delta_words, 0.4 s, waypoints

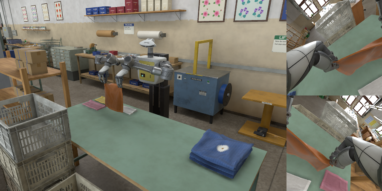R -364 499 1808, 0 100 0, -65 0 -76, 0, tips 17 40 135, 25 55 136, 4 52 135, -11 51 131. L -207 500 1672, 0 100 0, 65 0 76, 0, tips 17 -42 135, 26 -54 136, 4 -52 136, -11 -51 131. Base. Camera 1600, 0 33 94, 100 1 0

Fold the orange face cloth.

R right 2 up 3 away 3 tipaway 0 open 1t504532485i495479490m502491495r500501500 L right 2 up 4 away 4 tipaway 0t505466484i494519492m502510494r500499500
